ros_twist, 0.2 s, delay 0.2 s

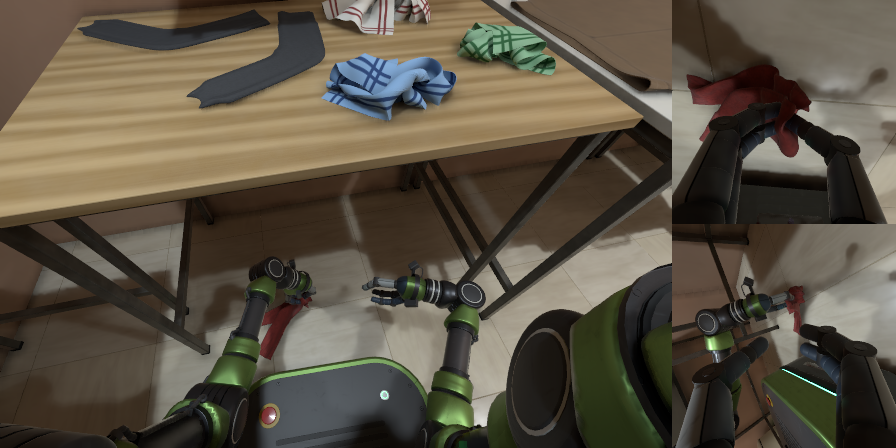R 396 -158 281, 30 76 -57, -21 -53 -82, 34, tips 0 -26 145, 12 25 147, -12 25 147. L 479 50 103, 0 0 -100, 6 -100 0, 0, tips 0 8 143, 12 -9 145, -12 -9 145. Base. Head -9 54. Camera 103 -11 1042, 57 -9 -81, -15 -99 0

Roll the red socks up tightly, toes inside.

right_twist: {linear: {x: 0.000, y: 0.000, z: 0.000}, angular: {x: 0.00, y: 0.00, z: 0.00}}
right_gripper: {position: 0.034}
right_thumb: {thumb_x: 0.000, thumb_y: 0.000, thumb_z: 0.000}
right_index: {index_x: 0.000, index_y: 0.000, index_z: 0.000}
right_middle: {middle_x: 0.000, middle_y: 0.000, middle_z: 0.000}
left_twist: {linear: {x: -0.005, y: 0.013, z: 0.027}, angular: {x: 0.00, y: 0.00, z: 0.01}}
left_gripper: {position: 0.000}
left_thumb: {thumb_x: 0.000, thumb_y: 0.000, thumb_z: 0.000}
left_index: {index_x: 0.000, index_y: 0.000, index_z: 0.000}
left_middle: {middle_x: 0.000, middle_y: 0.000, middle_z: 0.000}
cmd_vel: {linear: {x: 0.000, y: 0.000}, angular: {z: 0.00}}
head: {pan: 0.00, tilt: 0.00}
